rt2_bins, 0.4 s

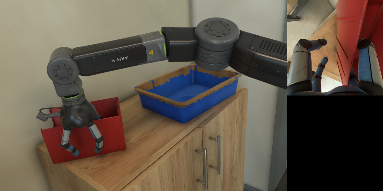R 612 287 65, 13 -11 -99, 9 -99 12, 67, tips 0 -41 147, 43 0 147, 0 43 147, -43 0 147. Camera 37 594 453, 66 -65 -39, -73 -67 -12

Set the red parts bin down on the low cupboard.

0 137 121 171 128 128 128 74 128 110 128 146 128 128 128 146 128 110 128 128
